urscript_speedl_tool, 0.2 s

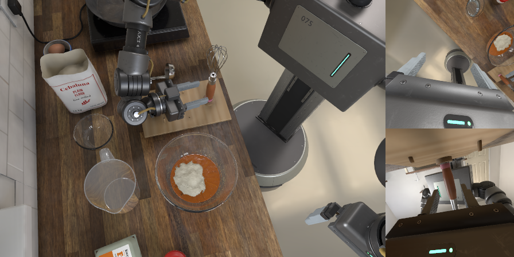R 48 718 439, 90 17 40, -41 0 91, 52. L 274 509 13, 0 100 0, -70 0 72, 110. Base. Camera 800, 4 91 41, 100 -4 0

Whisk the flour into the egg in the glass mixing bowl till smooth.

speedl(in_tool([0.002, 0.000, 0.121, 0.00, 0.00, 0.00]), a=5) # right
rq_move(135) # right
speedl(in_tool([0.000, 0.000, 0.000, 0.00, 0.00, 0.00]), a=5) # left
rq_move(0) # left
set_base([0.000, 0.000, 0.00])
